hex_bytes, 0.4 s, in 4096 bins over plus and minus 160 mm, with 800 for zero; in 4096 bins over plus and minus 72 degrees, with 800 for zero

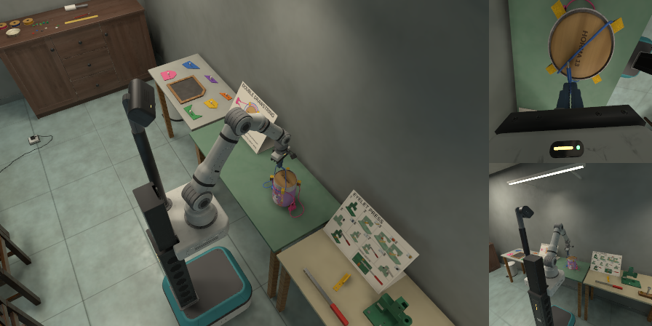R 169 1486 1270, 0 100 1, -67 1 -74, 3. Base. Camera 1718, -1 76 66, 100 2 0

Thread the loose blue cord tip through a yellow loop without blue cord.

AF09078398107FA564FFF800800800
